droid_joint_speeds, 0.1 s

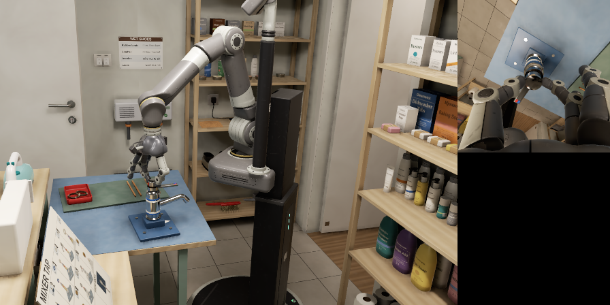R joints -62 12 1 117 -16 60 63, 265 399 198, 0 0 -100, 96 -29 0, 29, tips 0 -28 175, 30 95 177, 0 25 178, -30 95 176. Torso joints 774. Base. Camera -563 1661 834, 37 -87 -33, -91 -40 5

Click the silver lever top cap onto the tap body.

[0.00, 0.04, 0.00, 0.03, 0.02, -0.09, 0.03, 0.90, 0.000, 0.000, 0.000, 0.000, 0.000, 0.000, 0.000, 0.000, 0.000, 0.000, 0.000, 0.000, 0.000, 0.000, 0.000, 0.00]
